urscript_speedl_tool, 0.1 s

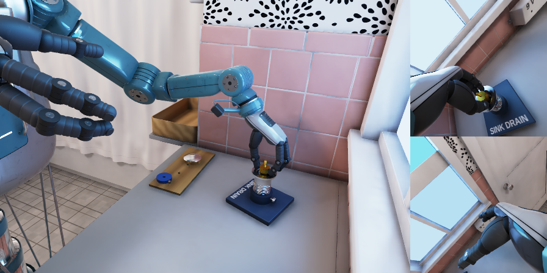R -108 73 282, 84 33 44, 32 34 -88, 96, tips 15 -12 123, 21 106 124, 4 106 125. L 159 360 593, 0 100 0, -85 0 53, 23, tips 15 -28 125, 24 -66 124, 6 -67 125. Base. Camera 469, 1 43 90, 100 -3 0

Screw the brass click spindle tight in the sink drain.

speedl(in_tool([0.000, 0.000, 0.000, 0.00, 0.00, 0.00]), a=5) # right
rq_move(0) # right
set_thumb([0.000, 0.000, 0.000]) # right
set_index([0.000, 0.000, 0.000]) # right
set_middle([0.000, 0.000, 0.000]) # right
speedl(in_tool([0.006, -0.001, -0.002, 0.03, 0.00, -2.09]), a=5) # left
rq_move(190) # left
set_thumb([0.000, 0.000, 0.000]) # left
set_index([0.000, 0.000, 0.000]) # left
set_middle([0.000, 0.000, 0.000]) # left
set_base([0.000, 0.000, 0.00])
